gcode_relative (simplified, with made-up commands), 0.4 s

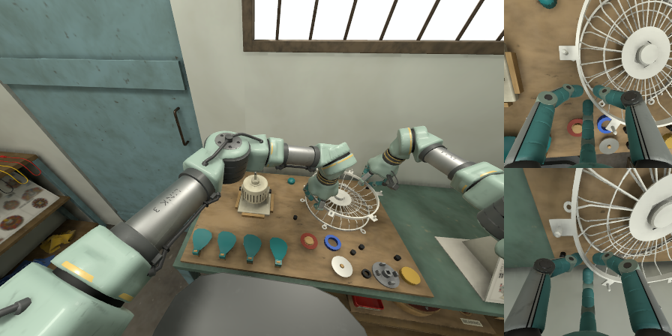R 666 -392 102, 24 6 -97, 47 86 17, 19, tips 0 -18 147, 15 8 147, -15 9 147. L 539 -173 102, 23 -6 -97, 48 -86 17, 18, tips 0 17 147, 15 -9 147, -15 -9 147. Base. Camera 112 8 595, 76 10 -64, 13 -99 0

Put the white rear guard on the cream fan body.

T1 G91 G1 X-0.3 Y0.0 Z0.3 A0.0 B0.0 C0.0 S2.5
T1 M100 (thumb) 0.0 6.1 0.0
T1 M100 (index) -5.6 -3.2 0.2
T1 M100 (middle) 5.3 -3.2 0.2
T2 G91 G1 X-0.3 Y0.0 Z0.2 A0.0 B0.0 C0.0 S2.1
T2 M100 (thumb) 0.0 -6.1 0.0
T2 M100 (index) -5.6 3.2 -0.8
T2 M100 (middle) 5.6 3.2 -0.8
